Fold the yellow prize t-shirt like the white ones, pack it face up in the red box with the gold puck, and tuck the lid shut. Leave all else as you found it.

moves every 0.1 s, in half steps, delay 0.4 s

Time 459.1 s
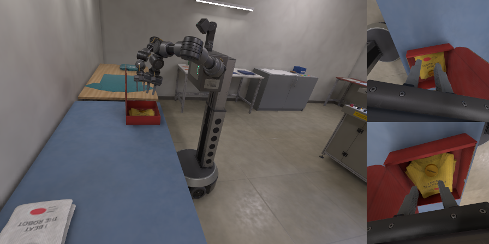C527 R423629631511590458597500525042e439540713 L457599540484597516402483509028e514519490

R459466524470500491500 L447466510537490497500
R455468524470500491500 L443464516537490497500
R449468522469500493495 L439462523537490497500
R444470519471500494500 L435464526538490495500
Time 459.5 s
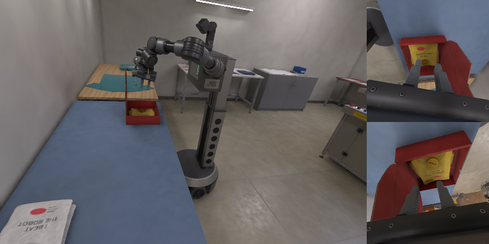C527 R416620643516577438597500525037e445543731 L448592539485593533401484498028e515520489

R441470513472500492500 L431464528538490495500
R438472509470500491500 L429464527537488497500
R442474506472500492497 L431464528534490498500
R447476505475502494500 L439468526532492498500
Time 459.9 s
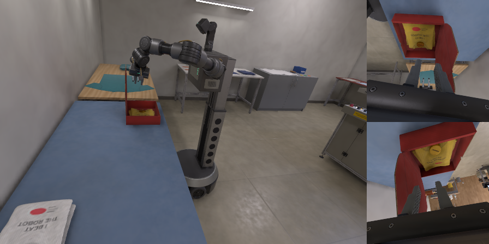C527 R407614647520562424597500525032e447548736 L437585541484583554401488488028e511525489

R458480503482502496500 L450472523525494497500
R470488503486500496500 L463480517520494498500
R481492500489500498500 L478486510512496500500
L489494503
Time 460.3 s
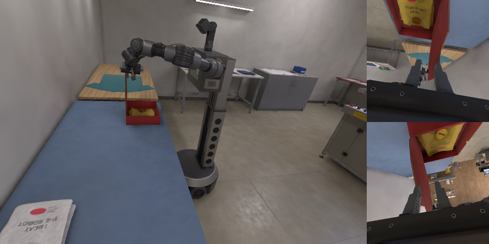C527 R397609649523547415597500526029e445554732 L425578546482569570402495480028e503530493

hold
hold
hold
R502502492 L499504506
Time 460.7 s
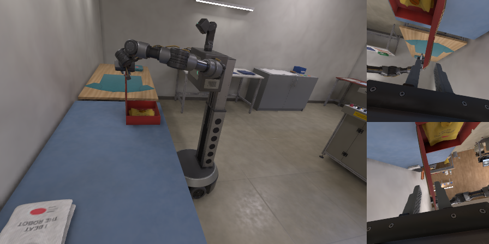C527 R389605650524535409597500526029e443559726 L415573551480557580403500475028e498534497

R503506483500500500497 L497510512
R508510472 L496514518
R509512466 L494518525500500500497
R512516458 L493520531
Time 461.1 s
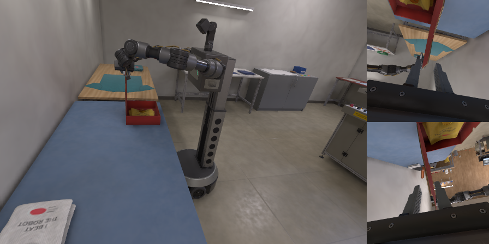C527 R389605650524534409597500525029e443559726 L415573551479557580403500475028e497534497

R512516453500500500495 L491522534500500500496
R513518452 L492524532
R513516456500500500492 L493522531500498500492
R512516461 L494520529
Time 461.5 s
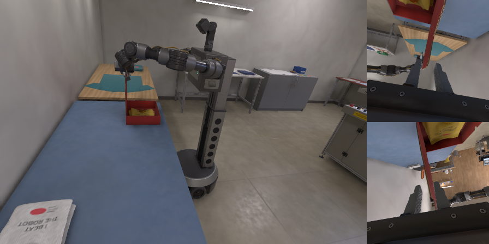C527 R390607645524534409597500525026e442561725 L414575554480557580403500475025e496536498

R510512464500500500496 L495516527502500501496
R507508474 L496512518
R504506486 L498508511500500500500
R501504494 L498502503
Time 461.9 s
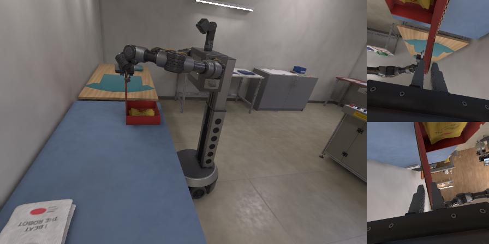C527 R392610636524534409597500525013e441563722 L412580560479557580403500475013e494539500

hold
L500500500
hold
hold
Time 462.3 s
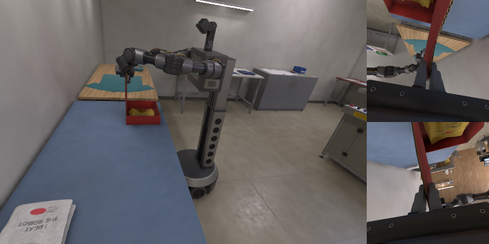C527 R393612631524534409597500525008e441565720 L411583564479556580403500475008e492542501

L502500501500500504500
L504498500499500509500e514500485
L506500501495500516500
L507500500495500520500
L509502501493500526500
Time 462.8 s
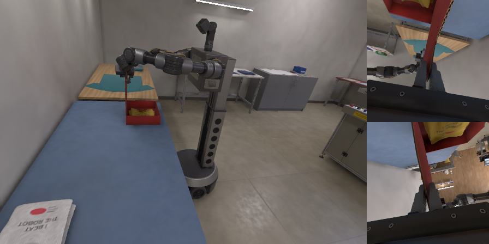C527 R394612631524534409597500525008e441565720 L411583564479557580403500475008e492542501

L511502502493500531500
L511500502492500532500
L512502503492500532500
L510504504492500532500
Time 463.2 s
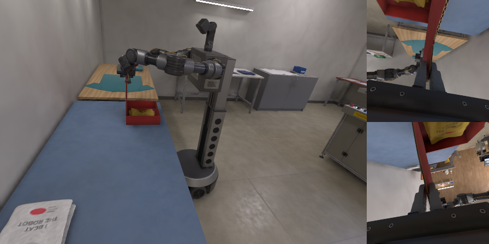C527 R394612631524534409597500525008e441565720 L412583565474556578404490475008e495542498

L510504504491500534500
L508506502491500534496
L508508502491500534497e528514477
L508510502492500532500
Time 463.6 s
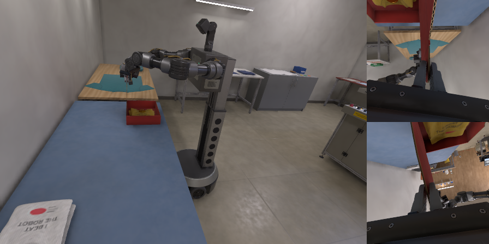C527 R394612631524534409597500525009e441565720 L414583565462554575408469476009e502545491

L506510501492500535500
L506512501492498535500
L506514501491498534500
L504514500491500534500
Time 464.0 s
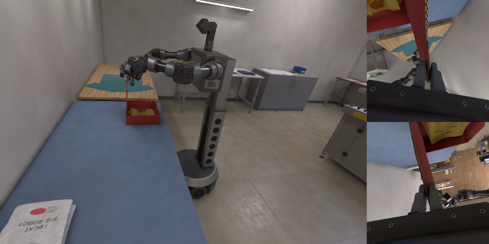C527 R394612631524534409597500525008e441565720 L416584566451548572417448479007e507548487

L503516499491500534500
L503516499491500534504
L503518499491498534500
L503518499491498534500
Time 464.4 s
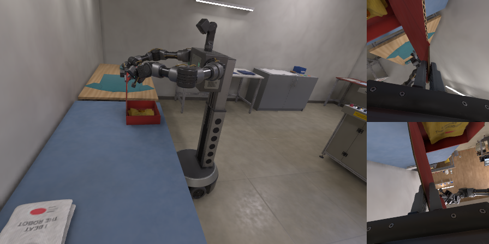C527 R394612631524534409597500525008e441565720 L418585566440540570432429482008e512552483

L503518499491500534497
L503518499491500534500e511532497
L502520501491500534496
L500518500492500532500
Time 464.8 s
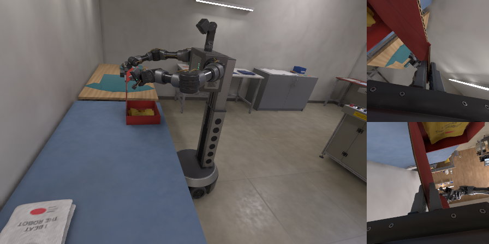C527 R394612631524534409597500525008e441565720 L419586566433530568450414487013e515559481

L500520500492500532500
L498520499491500534500
L498522499491500534497
L498520499491500534503
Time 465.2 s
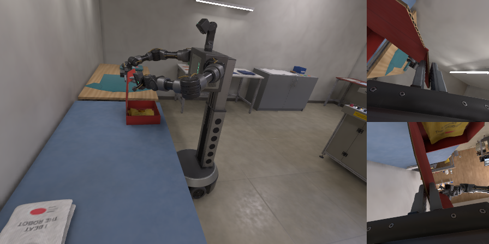C527 R394612631524534409597500525008e441565720 L420588567427517566471405493012e518565481

L498520499491500534500
L497520498491500534500
L496520500492500532494
L496520500492500532500
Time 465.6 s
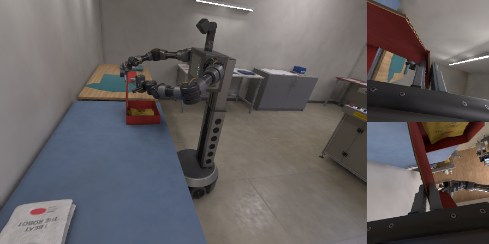C527 R394612631524534409597500525008e441565720 L420590567425504566493400498010e519572481

L496518500491500534500
L496518500491500534500
L494518499491500534500e485530521
L494518499491500534500
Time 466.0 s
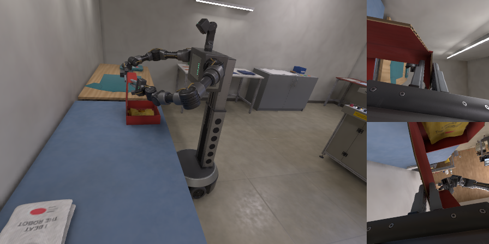C527 R394612631524534409597500525008e441565720 L420592567425492566513401504016e519580484

L494518499492500532500
L494518499492500528500
L494516499493500524500
L494516499494500517500
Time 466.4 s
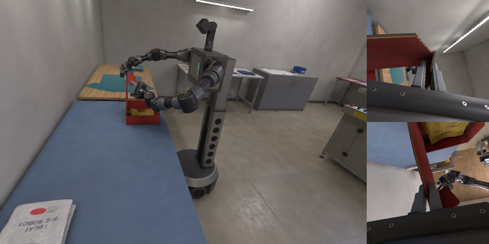C527 R394612631524534409597500525008e441565720 L419594567429478567538408510011e517587487

L496516500497500512500
L497514501499500506500
hold
hold
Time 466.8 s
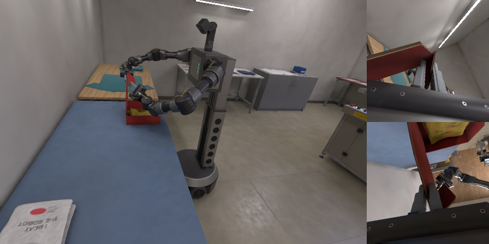C527 R394612631524534409597500525008e441565720 L418596566434467568556418515011e514591491

L500510500500502493500
L500508500501502487500
L502504501504500482500
L502502501505500477504
